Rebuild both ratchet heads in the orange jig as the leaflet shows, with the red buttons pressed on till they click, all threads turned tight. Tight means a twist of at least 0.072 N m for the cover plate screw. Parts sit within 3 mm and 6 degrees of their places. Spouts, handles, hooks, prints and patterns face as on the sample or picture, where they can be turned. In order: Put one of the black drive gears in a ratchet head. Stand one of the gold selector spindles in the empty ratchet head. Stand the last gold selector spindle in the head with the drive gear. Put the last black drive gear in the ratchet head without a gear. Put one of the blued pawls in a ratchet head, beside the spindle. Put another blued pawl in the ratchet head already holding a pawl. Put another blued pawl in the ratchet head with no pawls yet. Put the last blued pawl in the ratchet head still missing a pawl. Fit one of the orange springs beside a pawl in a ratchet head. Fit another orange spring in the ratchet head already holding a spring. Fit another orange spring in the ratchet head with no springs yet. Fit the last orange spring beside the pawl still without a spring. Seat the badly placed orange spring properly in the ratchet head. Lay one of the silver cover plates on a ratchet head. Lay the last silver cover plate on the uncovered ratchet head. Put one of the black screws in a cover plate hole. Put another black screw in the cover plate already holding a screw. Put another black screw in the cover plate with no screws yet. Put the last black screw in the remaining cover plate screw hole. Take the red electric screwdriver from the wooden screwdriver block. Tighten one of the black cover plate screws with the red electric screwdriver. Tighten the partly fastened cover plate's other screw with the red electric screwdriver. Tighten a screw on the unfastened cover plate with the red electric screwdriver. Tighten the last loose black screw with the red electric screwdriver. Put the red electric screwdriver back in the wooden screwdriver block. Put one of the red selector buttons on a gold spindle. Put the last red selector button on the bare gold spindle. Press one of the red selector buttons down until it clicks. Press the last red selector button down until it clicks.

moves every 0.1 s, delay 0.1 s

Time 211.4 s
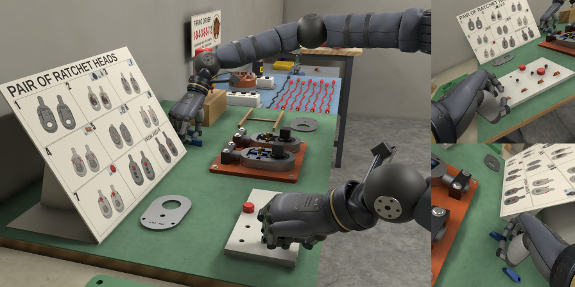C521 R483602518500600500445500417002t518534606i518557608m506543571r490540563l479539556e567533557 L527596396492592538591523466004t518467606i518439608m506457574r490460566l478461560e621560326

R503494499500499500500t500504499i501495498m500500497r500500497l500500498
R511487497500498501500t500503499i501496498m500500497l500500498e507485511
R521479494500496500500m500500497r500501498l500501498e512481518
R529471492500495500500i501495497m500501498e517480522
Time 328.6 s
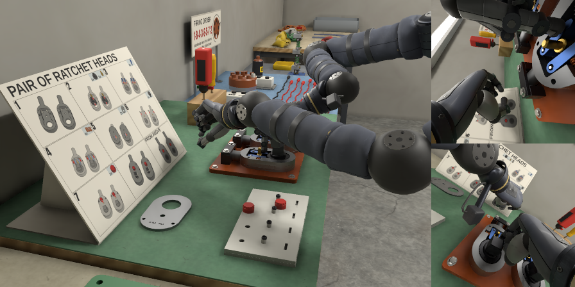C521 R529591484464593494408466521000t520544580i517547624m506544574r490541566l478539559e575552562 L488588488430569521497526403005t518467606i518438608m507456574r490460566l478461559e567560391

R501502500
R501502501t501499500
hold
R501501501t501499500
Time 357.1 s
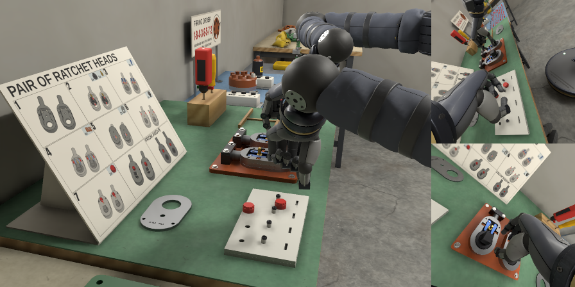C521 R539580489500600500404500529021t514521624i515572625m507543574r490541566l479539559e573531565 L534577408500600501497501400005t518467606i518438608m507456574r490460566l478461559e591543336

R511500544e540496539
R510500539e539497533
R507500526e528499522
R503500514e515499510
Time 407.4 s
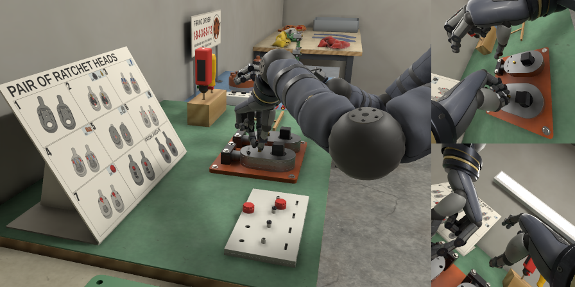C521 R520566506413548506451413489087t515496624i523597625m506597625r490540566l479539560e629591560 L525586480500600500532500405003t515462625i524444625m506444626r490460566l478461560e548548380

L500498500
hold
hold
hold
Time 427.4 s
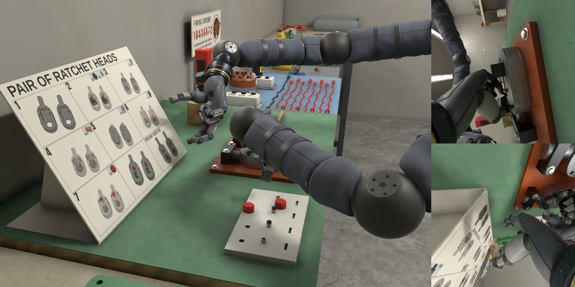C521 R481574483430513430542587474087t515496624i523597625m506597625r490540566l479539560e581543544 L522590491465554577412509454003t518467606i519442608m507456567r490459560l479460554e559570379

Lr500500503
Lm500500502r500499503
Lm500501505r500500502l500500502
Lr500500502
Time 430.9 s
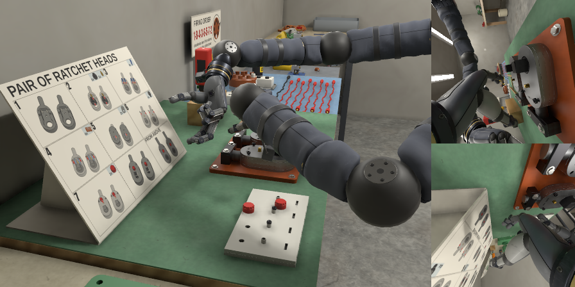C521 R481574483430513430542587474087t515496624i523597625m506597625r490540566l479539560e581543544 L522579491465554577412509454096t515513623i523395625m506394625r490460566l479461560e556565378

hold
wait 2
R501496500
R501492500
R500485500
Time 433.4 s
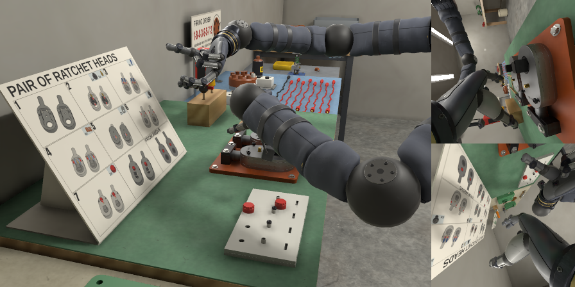C521 R479537486412479457529550418087t515496624i523597625m506597625r490540566l479539560e586539557 L522579491465554577412509454096t515513623i523395625m507394625r490460566l479461560e556565378

R505459526463516488500e516504523
R506465532462516485500e518502524
R508473537461516482500e519502524
R511484539462516479500
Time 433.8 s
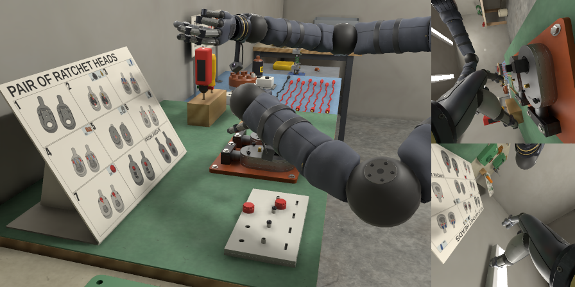C521 R481522500401486491511493401087t515496624i523597625m506597625r490540566l479539560e594540568 L522579491465554577412509454096t515513623i523395625m507394625r490460566l479461560e556565378

R515495539462516476500
R519507537464516473500e523502522
R524518533466515471500e524502521
R530529527469514469500e525502520
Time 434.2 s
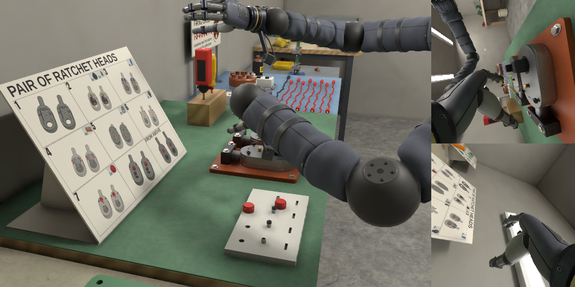C521 R491527518406533512470442424087t515496624i523597625m506597625r490540566l479539560e604540578 L522579491465553577412509454096t515513623i523395625m507394625r490460566l479461560e556565378

R536534522472514467500e525499519
R542540516475513466500
R548543511479512466500
R553542508483511467500
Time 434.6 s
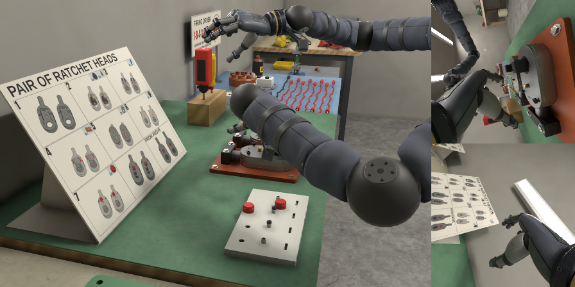C521 R511547524436576508430446455087t515496624i523597625m506597625r490540566l479539560e615540585 L522579491465554577412509454096t515513623i523395625m507394625r490460566l479461560e556565378

R556539505487510468500
R557536502490509470500
R556531501493508472500
R553526501496507475500
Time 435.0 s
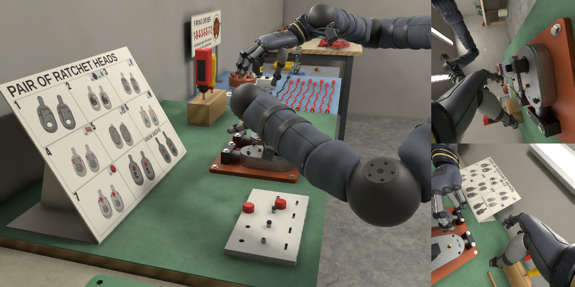C521 R534561525470595502409472470087t515496624i523597625m506597625r490540566l479539560e624538590 L522579491465554577412509454096t515513623i523395625m507394625r490460566l479461560e556565378

R547520501498505479500
R539515501498504483500
R530511501499503486500
R520507501500502491500
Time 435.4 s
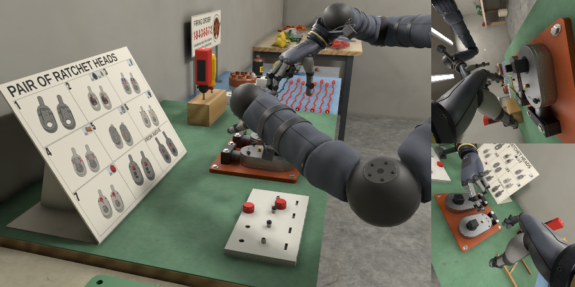C521 R554569526497600500403497477087t515496624i523597625m506597625r490540566l479539560e630537592 L522579491465554577412509454096t515513623i523395625m507394625r490460566l479461560e556565378

R510503500500501495500
hold
hold
hold
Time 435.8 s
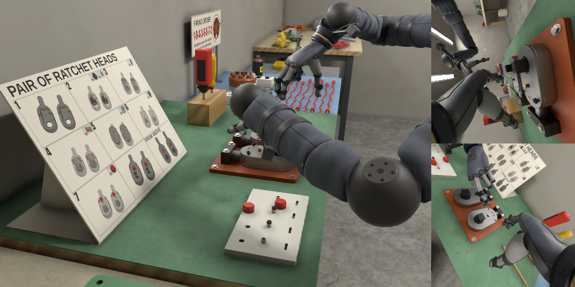C521 R556569526500600500402500478087t515496624i523597625m506597625r490540566l479539560e630536593 L522579491465554577412509454096t515513623i523395625m507394625r490460566l479461560e556565378

R500500500
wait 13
R498501501500500501500 L500500497499499499500t500491502i500505501m500505501
R495502501499500503500 L500499493498498498500t500483502i500513501m500513501
R489504503498500507500 L501499483495496495500m500512500
R482507505498500512500 L501498472493493492500t500489500m500511500
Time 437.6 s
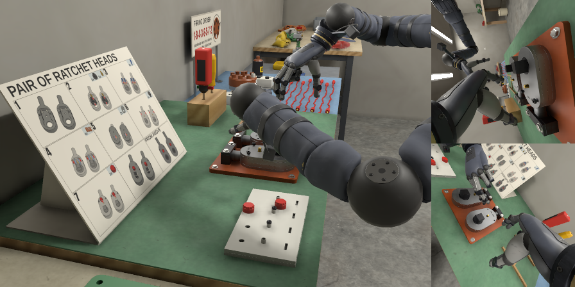C521 R554570526497600499403497478087t515496624i523597625m506597625r490540566l479539560e631538593 L522579489465556575413510452082t515501625i523405627m506403626r490460566l479461560e556563375

R476510506497500515500 L501498464491491491500t500491500i501507499m500511500e506482471
R473512507496500517500 L501498461490490490500t500490500i500510500m500512500
R472513508496500518500 L500498460489490489500t500489500i500511500m500512500
R472513508496500518500 L500498460489490488500t500491500i500511500m500512500
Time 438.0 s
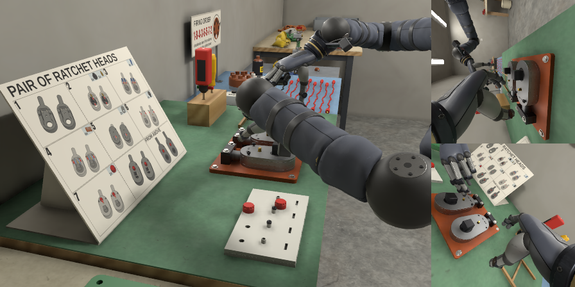C521 R542574529475597494406474478087t515496624i523597625m506597625r490540566l479539560e636544593 L523579473464571561422514439057t515489625i524416626m506417626r490460566l479461560e560556363

R472512508496500518500 L500498460489490488500t500491500i500511500m500512500
R472512507496500518500 L500499460489490489500t500491500i500512500m500513500
R472513506496500518500 L500499460489490489500t500490500i500513500m500513500e511481479
R472513506496500518500 L500500460489490489500t500489500i500506500m500506500
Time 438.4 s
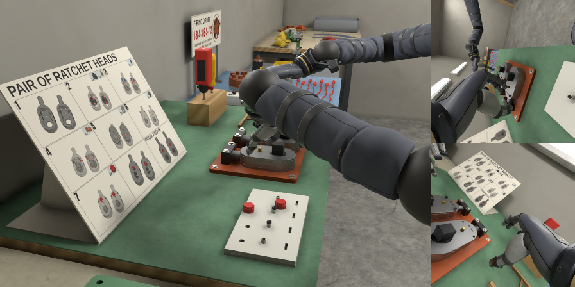C521 R529579532451586489416449480087t515496624i523597625m506597625r490540566l479539560e637554591 L523579455469585543435515425032t515477625i524430626m506432626r490460566l479461560e565549353

R474512507496500516500 L499502461490490489500t500495499i500507499m500504499
R478511506497500514500 L499506461489490489500t500497499i500502499
R486508504498500510500 L499510460489490489500t500496499i500505499m500504499r500500499l500500499
R493505502499501505500 L499514459489490489500t500498500i500501500m500501500r500500501l500499500
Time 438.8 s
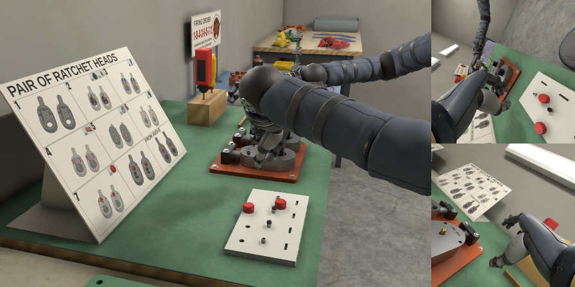C521 R518584534433573484429431483087t515496624i523597625m506597625r490540566l479539560e638567585 L523581437479595525449511414017t515470624i524438625m506438625r490460566l479461560e570544347

R497501501 L500516460489490489500t500498500m500501500r500500499l500500499
L499517461489491489500m500499500r500500501l500500501
L499516463490491490500
L499513468492492491500
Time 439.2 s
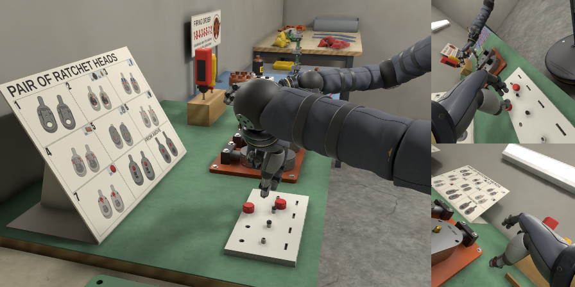C521 R517584534431571484431429484087t515496624i523597625m506597625r490540566l479539560e638569584 L523589417494600506465504406014t515468624i524439625m506439625r490460566l479461560e574542343

L500508479494495494500
L500504490497498497500
L500502496498499499500
Lr500500499
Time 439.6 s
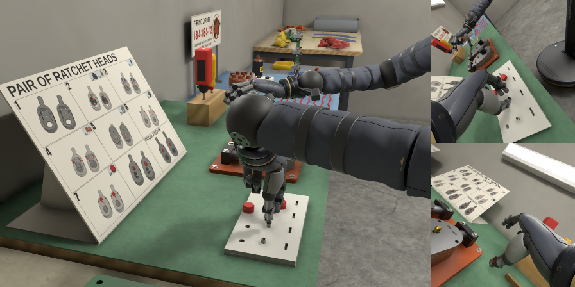C521 R517584534431571484431429484087t515496624i523597625m506597625r490540566l479539560e638569584 L523591411500600500470500404014t515468624i524439625m506439625r490460567l478461560e575541342

hold
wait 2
L499501501
L499503501
L500508500
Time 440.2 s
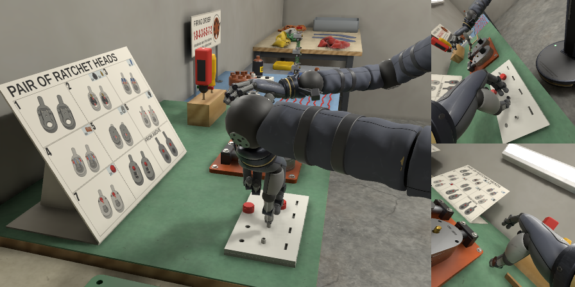C521 R517584534431571484431429484087t515496624i523597625m506597625r490540566l479539560e637569584 L523592411500600500471500404014t515467624i524439625m506439625r490460566l478461560e575542342

L500511500
L500509500e500499500
L500505500
L500502500
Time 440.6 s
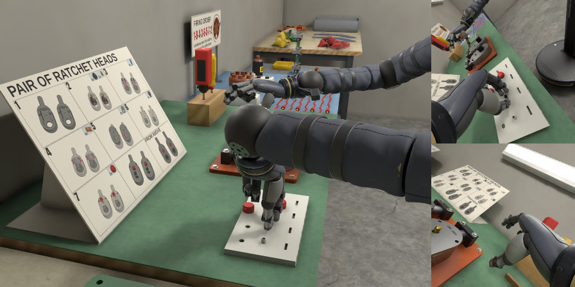C521 R517584534431571484431430484087t515496624i523597625m506597625r490540566l479539560e638569584 L523595411500600500471500404014t515467624i524439625m506439625r490460566l478461560e575542342

hold
hold
Lt500496500i500504500m500504500
hold
Lt500496500i500504500m500504500
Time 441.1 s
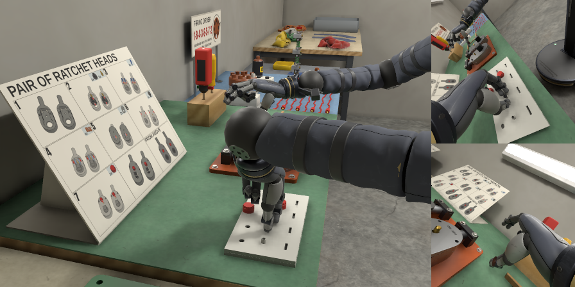C521 R517584534431571484431429484087t515496624i523597625m506597625r490540566l479539560e638569584 L523596411500600500471500404010t515466624i524440625m506441625r490460566l478461560e575542342

Lt500496500i500504500m500504500
Lt500496500i500504500m500504500
Li500505500m500504500
Lt500501500i500505500m500499500
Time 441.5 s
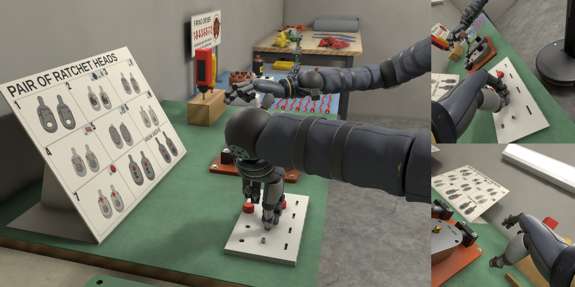C521 R517584534431571484431429484087t515496624i523597625m506597625r490540566l479539560e638569584 L523596411500600500471500404003t515462625i524445625m506445625r490460566l478461560e575542342

Lt500497499i499501499m500501499l500500499
Li499499499r500500498l500500498
Lt500495499i500499500m500503500
Li500501500r500499498l501500498
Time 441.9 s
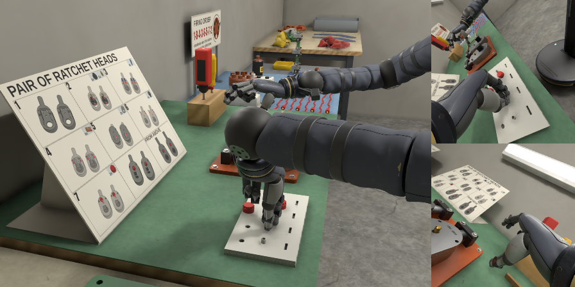C521 R517584534431571484431429484087t515496624i523597625m506597625r490540566l479539560e638569584 L523596411500600500471500404002t515462624i523445625m507445625r490460565l478461559e575542342

Lr500499498
L500499500i499503499
L500498500
L500496500
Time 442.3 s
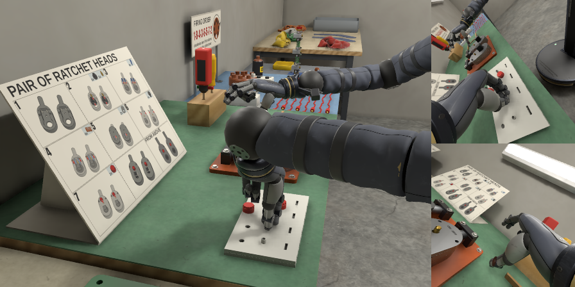C521 R517584534431571484431429484087t515496624i523597625m506597625r490540566l479539560e638569584 L523595411500600500471500404001t515461625i524445626m507446626r490459563l479461557e575542342

L500494500
L500492502501499500500
L500492505501498500500
L501490514500495500500
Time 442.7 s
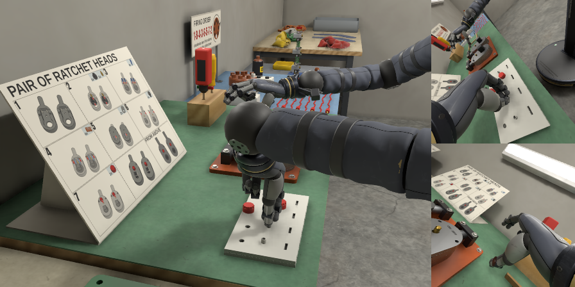C521 R517584534431571484431429484087t515496624i523597625m506597625r490540566l479539560e638569584 L523593411500600500471500404001t515462625i524446626m507446626r490459563l479461557e575541342

L502488527500489500500
L502486538500485500500
L502484545500483500500
L502483548500481501500
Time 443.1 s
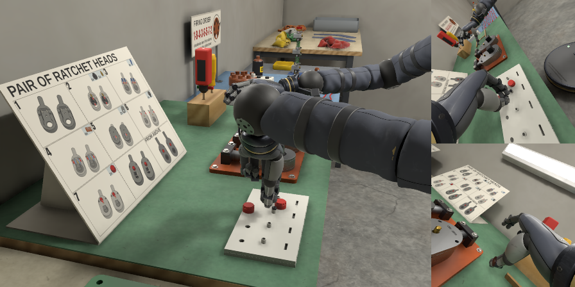C521 R517584534431571484431429484087t515496624i523597625m506597625r490540566l479539560e638569584 L523587424500600500488500401001t515462625i524446626m507446626r490459563l479461557e571542345

L502483548500480500500e483497514
L503485548500481500500e479498520
L502488547500481500500
L502493548501481500500
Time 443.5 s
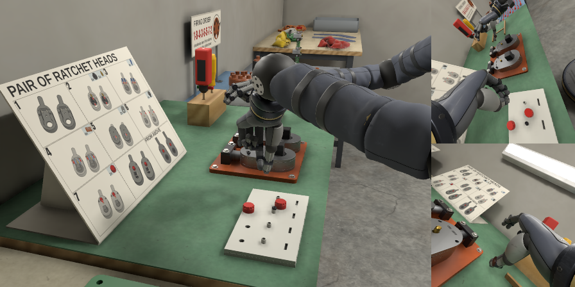C521 R517584534431571484431429484087t515496624i523597625m506597625r490540566l479539560e637569584 L524581445500600499516499401001t515462625i524446626m507446626r490459563l479461557e562542353

L503497548501480500500
L503500547500480500500
L503502547500481500500
L502504548500481501500
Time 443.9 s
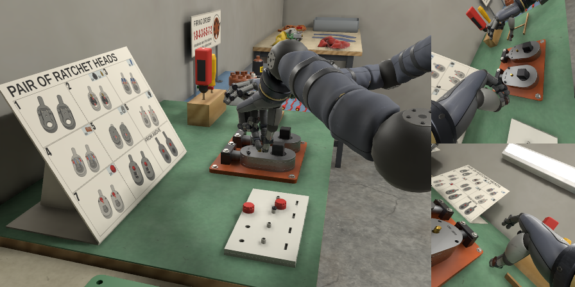C521 R517584534431571484431430484087t515496624i523597625m506597625r490540566l479539560e637569584 L525580465500600500544499410001t515462625i524446626m507446626r490459563l479461557e552544369

L502506548500480501500
L502508547501480500500e484507550
L502509547501481500500t501497499i500502499m500502498e487506552
L502509545500482501500e491507553
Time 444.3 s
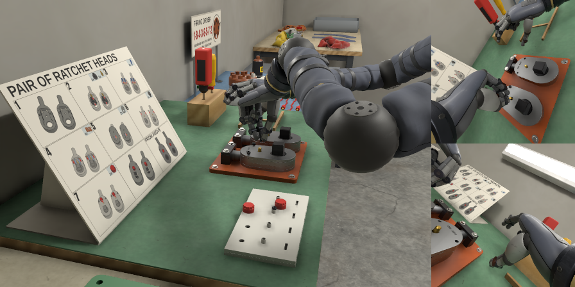C521 R517584534431571484431430484087t515496624i523597625m506597625r490540566l479539560e637569584 L526583486500600500567500426001t515462625i524446626m507446626r490459563l479461557e545547390

L503508540500484501500e495506550
L502507530500488500500e498504537
L501506517500493500500
L500503506500497500500
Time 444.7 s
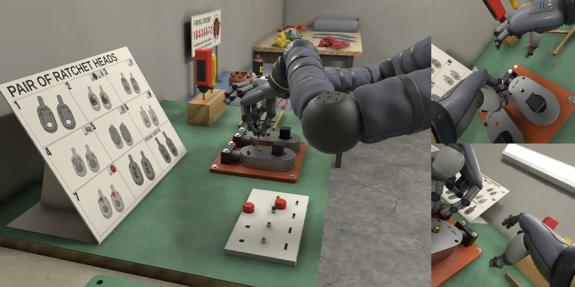C521 R517585535431571484431429484087t515496624i523597625m506597625r490540566l479539560e637569584 L527586501500600500581500441001t516462624i524446625m507447624r490459563l479461557e544549407

L500501501
hold
Lm500501500
hold
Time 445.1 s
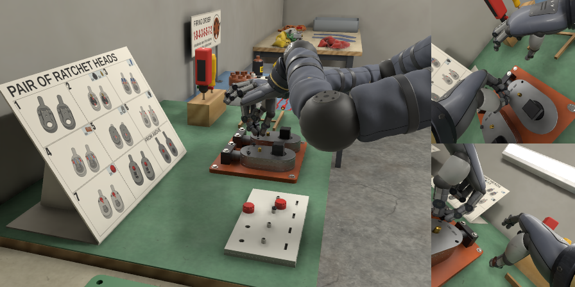C521 R517584534431571484431429484087t515496624i523597625m506597625r490540566l479539560e637569584 L527587502500600500582500443001t516462624i524446625m507447625r490459563l479461557e544550407

hold
L501500499
L501501499
L500502500
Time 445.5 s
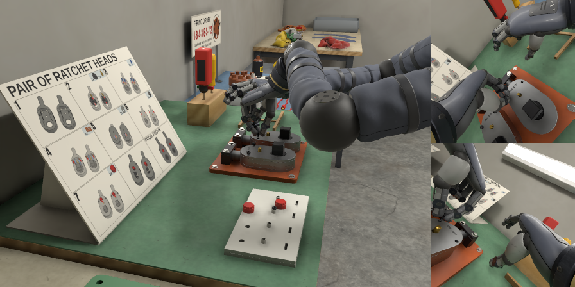C521 R517584534431571484431429484087t515496624i523597625m506597625r490540566l479539560e637569584 L527587502500600500582500443001t516462624i524446625m507446625r490459563l479461557e544550407

L500503500
L500503500
L500503500
hold
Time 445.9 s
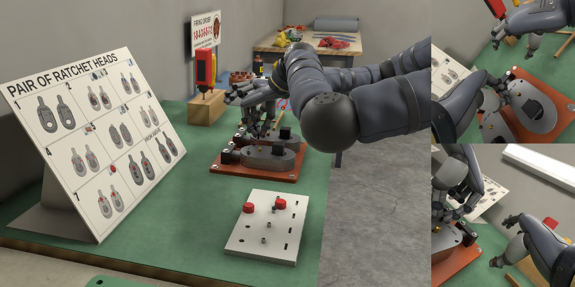C521 R517584534431571484431429484087t515496624i523597625m506597625r490540566l479539560e637569584 L527588502500600500582500443001t516462624i524446625m507446625r490459563l479461557e544550407

hold
hold
L501499500
hold
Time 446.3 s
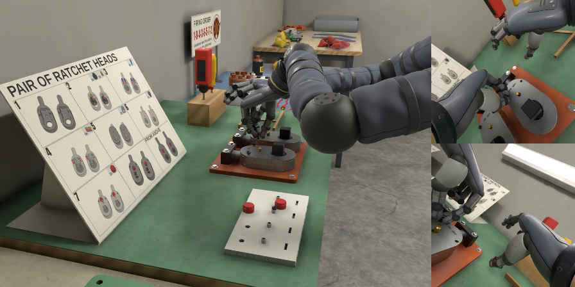C521 R517584534431571484431429484087t515496624i523597625m506597625r490540566l479539560e637569584 L527588502500600500582500443001t516462624i524446625m507446625r490459563l479461557e544550407

L500498500
L500498500
L500498500
hold
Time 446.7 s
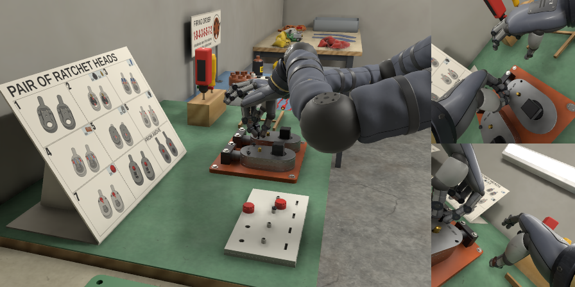C521 R517584534431571484431429484087t515496624i523597625m506597625r490540566l479539560e637569584 L527587502500600500582500443001t516462624i524446625m507446625r490459563l479461557e544550407

hold
hold
L499500499
L498500498
L499501498
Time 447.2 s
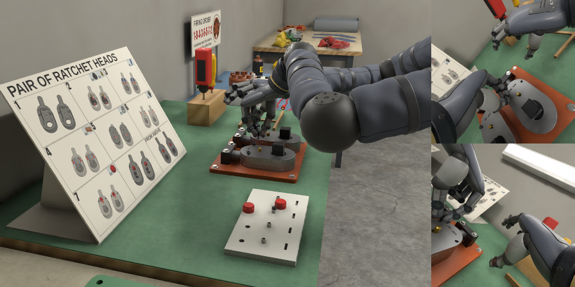C521 R517584534431571484431429484087t515496624i523597625m506597625r490540566l479539560e637569584 L527587502500600500582500443001t516462624i524446625m507446625r490459563l479461557e544550407

L500502499
L500503500
L500503500
L500502500
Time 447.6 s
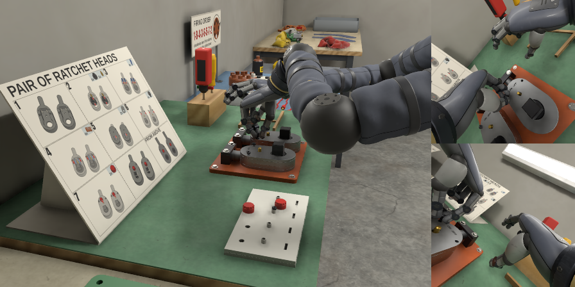C521 R517584534431571484431429484087t515496624i523597625m506597625r490540566l479539560e637569584 L527588501500600500582500443001t516462624i524446625m507446625r490459563l479461557e544551407

L500501500
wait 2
Lt500498500i500501500m500501500
Lt500501500i500501500m500501500
Lt500502500i500498500m500498500
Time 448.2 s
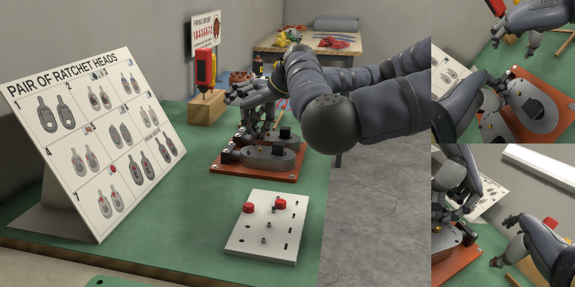C521 R517584534431571484431429484087t515496624i523597625m506597625r490540566l479539560e637569584 L527588502500600500582500443001t516462625i524445626m507446625r490459563l479461557e544551407

Lt500503500i500497500m500497500
Lt500504500i500495500m500495500
Lt500507500i500493500m500492500r500500501l500500501
Lt500507500i500493500m500494500r500500502
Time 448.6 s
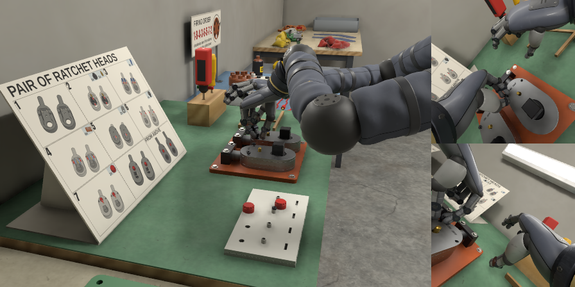C521 R517584534431571484431429484087t515496624i523597625m506597625r490540566l479539560e637569584 L527589502500600500582500443008t516465624i524442625m507442625r490459563l479461557e544551407

Lt500506500i499495500l500500502
Lt499504500i499499500r500500502
hold
Ll500500501
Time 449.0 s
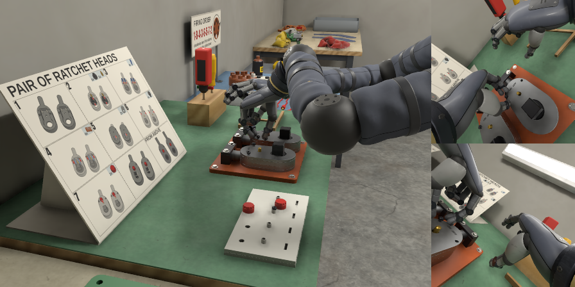C521 R517584534431571484431429484087t515496624i523597625m506597625r490540566l479539560e637569584 L527589502500600500582500443019t515471624i523437625m507437625r490459565l479461559e544551407

Lt500497500m499501500
L500498499r500500499l500500499
L500493498500499500500t500496500r500500498l500500498
L500486491i500501500m500501500
L501481480500498500500t500498500m500502500r500500498l501500498
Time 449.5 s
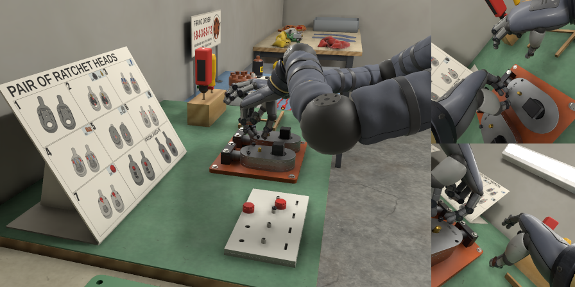C521 R517584534431571484431429484087t515496624i523597625m506597625r490540566l479539560e637569584 L527587501500600500582500443015t515468624i523437625m506438625r490459564l478461558e544549405

L500477469500496500500m500501500r500501502l501500502
L500473460500495500500t500501500m501500500r500500502l500500502e500486466
L500472455500495500500t500501500m500499500l500500502e502484461
L501474453500495500500m500499500r500500501e505485459
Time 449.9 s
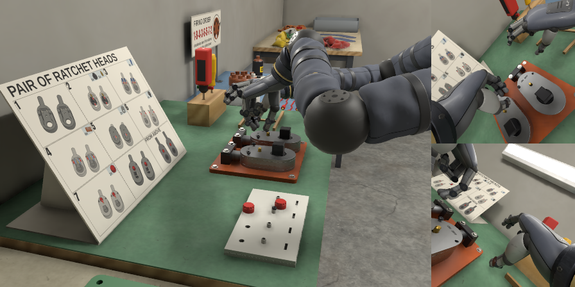C521 R517584534431571484431429484087t515496624i523597625m506597625r490540566l479539560e637569584 L527575484500600500586500449014t515468624i523438625m506439625r490460565l479461559e544544392

L500479452500495500500
L500486449500494500500
L500494448500494499500
L501501448499494499500
